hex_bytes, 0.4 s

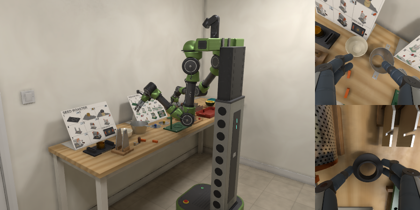R 190 719 2670, 8 99 8, 84 -2 -55, 62, tips 0 -40 145, 12 39 147, -12 39 147. L -148 509 1943, -52 82 26, 28 -12 95, 66, tips 0 42 145, 12 -41 147, -12 -41 146. Base. Camera 1560, 0 24 97, 100 0 0

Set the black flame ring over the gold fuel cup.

81380778A800800800A0480080080080080080080080080080080080080080080079E800800800800800800800800800800800800
